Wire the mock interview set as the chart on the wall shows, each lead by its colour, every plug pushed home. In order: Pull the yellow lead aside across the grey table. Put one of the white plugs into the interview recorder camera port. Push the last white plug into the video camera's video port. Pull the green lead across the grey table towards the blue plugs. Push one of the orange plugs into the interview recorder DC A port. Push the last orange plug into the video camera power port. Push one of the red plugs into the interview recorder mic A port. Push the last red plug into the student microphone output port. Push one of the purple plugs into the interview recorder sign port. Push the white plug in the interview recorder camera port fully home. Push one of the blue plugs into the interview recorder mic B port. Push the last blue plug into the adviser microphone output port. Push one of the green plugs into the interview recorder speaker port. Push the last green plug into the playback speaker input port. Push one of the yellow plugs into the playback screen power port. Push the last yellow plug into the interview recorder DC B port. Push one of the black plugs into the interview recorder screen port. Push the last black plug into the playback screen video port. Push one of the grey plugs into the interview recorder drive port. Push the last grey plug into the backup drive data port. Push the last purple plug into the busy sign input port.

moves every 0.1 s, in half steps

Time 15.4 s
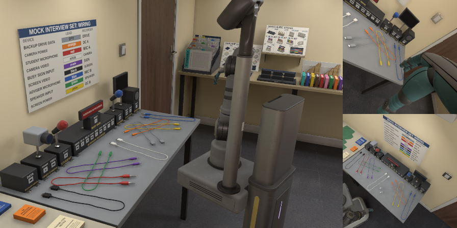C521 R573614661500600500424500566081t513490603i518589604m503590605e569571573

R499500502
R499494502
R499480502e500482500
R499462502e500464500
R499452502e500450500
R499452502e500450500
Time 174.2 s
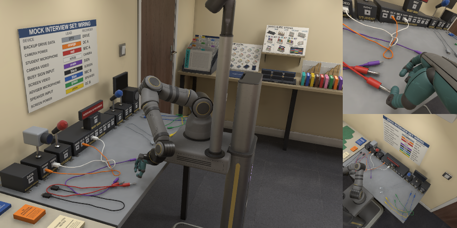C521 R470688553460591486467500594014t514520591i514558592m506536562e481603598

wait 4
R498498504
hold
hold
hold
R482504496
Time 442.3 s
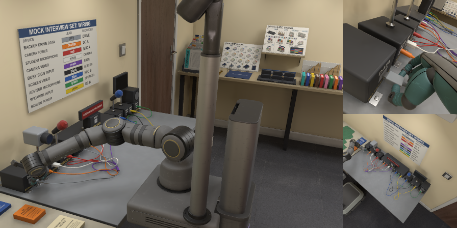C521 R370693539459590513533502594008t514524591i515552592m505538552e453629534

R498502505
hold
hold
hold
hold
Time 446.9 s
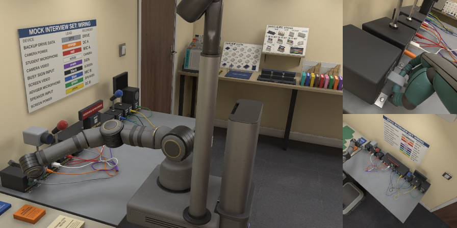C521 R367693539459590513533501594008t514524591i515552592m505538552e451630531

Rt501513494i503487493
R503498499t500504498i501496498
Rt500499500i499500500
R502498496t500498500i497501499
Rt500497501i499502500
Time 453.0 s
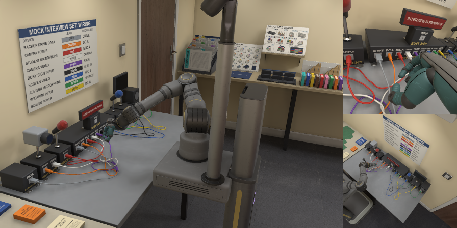C521 R428672600458588478453500588008t515525590i515554592m505536562e525605624

R520500489497434503500
R522502490497434503500t500499500
R523502488497434503500e547468484
R520502489495442502500e523454478
R517504488495448502500e490428463
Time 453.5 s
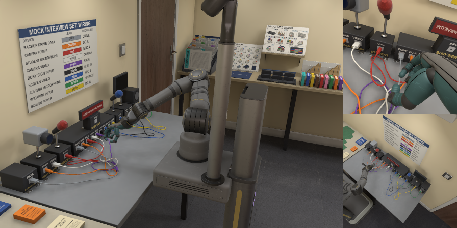C521 R434672597473587458417500555010t514524590i514555592m505536562e537599622

R514508489496454500500e437380426
R512506492497456503500e393358386
R509494495498456504500
R510488493498454505500
R516500485496446500500
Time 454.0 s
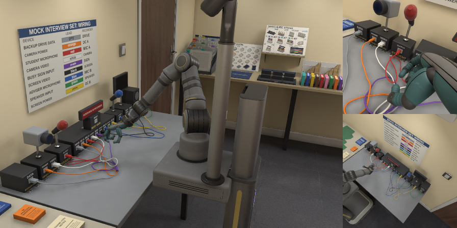C521 R437673594488586450402499522010t514524590i514555592m505536562e521576604

R521512483495442498500
R521524483495442498500
R517530486496450498500
R515538487498460499500
R512540488498472499500
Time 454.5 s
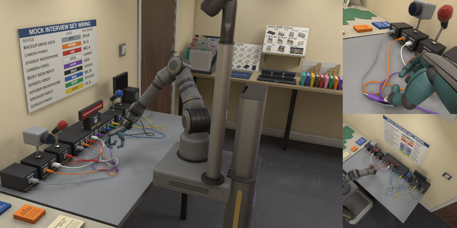C521 R442679591509584447401500483010t514524590i514555592m505536562e513581607

R509540489498484499500
R506532492
R502520496
hold
hold
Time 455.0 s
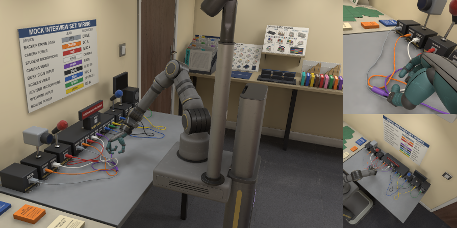C521 R443684589512584447402500478010t514524590i514555592m505536562e510586610

hold
R505504485
R510514467
R515528452500498500500
R515540452500496500500
R512550464
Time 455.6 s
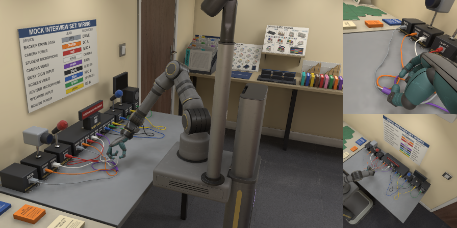C521 R445688582512584447403500477010t514524590i514555592m505536562e510588612

R506556481500496500500
R502552496502496501500
R498544505502494501500
R497532512
R497522512
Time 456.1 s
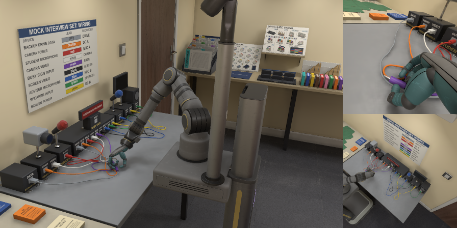C521 R446699581514584448404500474010t514524590i514555592m505536562e507597616

R498512510
hold
hold
hold
R500504504498500505500
R500504504498500510500
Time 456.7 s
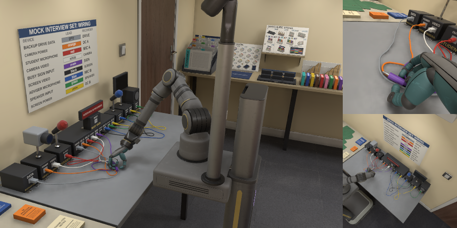C521 R446701582513584448404498473009t514524590i515555591m505536562e507598617

R500504504498500510500i499501500
hold
R498502504i499501501
hold
hold
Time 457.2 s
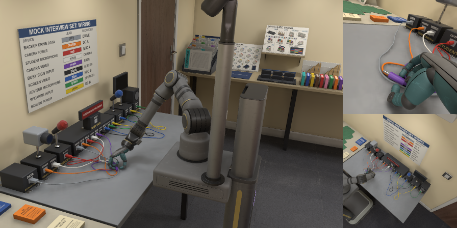C521 R446701582510584447404494473010t514524590i515555591m505536562e510600619

hold
Rt500505500i500496500
hold
Ri500495500
Ri500501500
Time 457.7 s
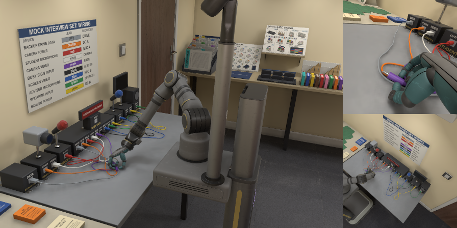C521 R445701582509584447404494473004t515528590i515553592m505536562e510600619

Ri500501500
Rt500501500
Rt500502500
Rt500503500
Rt500503500
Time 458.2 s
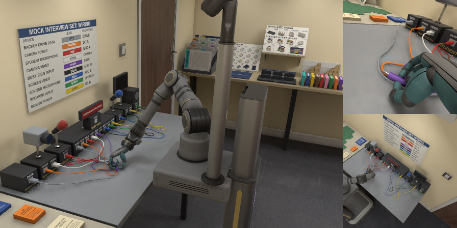C521 R445701582509584447404494473003t515530591i515554591m505536562e510600619

Rt500503500
Rt500500499
Rt501504497i501494498m500500499
Rt502511493i502487494m500500497
Rt502516489i503483490
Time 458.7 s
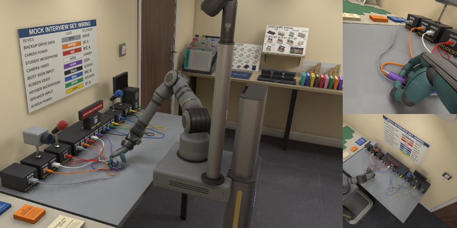C521 R445701582509584447404494473000t515533589i516552591m505537561e510600619

Rt502515491m500500497
Rm500500497
R499500502i503485492
Rm500500497
hold
